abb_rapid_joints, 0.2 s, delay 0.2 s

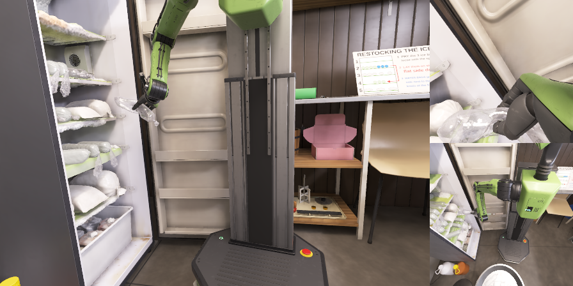R joints -64 48 110 -109 -126, -57 -558 867, 2 -91 -41, -100 -3 2, 2, tips 13 30 124, 21 44 124, 4 49 126, -13 60 121. Torso joints 741. Base. Camera 818 150 882, -92 -35 -19, -35 94 -5
MoveAbsJ [-64.1,48.4,110.4,-109.0,-126.4], vmax, fine, tool0;
g_MoveTo 2.0;
Set_thumb [12.6,29.8,124.4];
Set_index [21.1,44.4,123.6];
Set_middle [4.0,49.3,125.7];
Set_ring [-12.8,60.4,120.7];
Set_torso [740.9];
Set_base [0.0,0.0,0.0];

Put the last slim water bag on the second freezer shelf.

MoveAbsJ [-63.6,48.0,110.0,-108.7,-126.8], vmax, fine, tool0;
g_MoveTo 0.0;
Set_thumb [16.9,53.2,116.7];
Set_index [19.3,34.8,119.1];
Set_middle [4.2,42.7,121.7];
Set_ring [-12.6,60.0,121.0];
Set_torso [789.0];
Set_base [0.1,0.0,0.0];
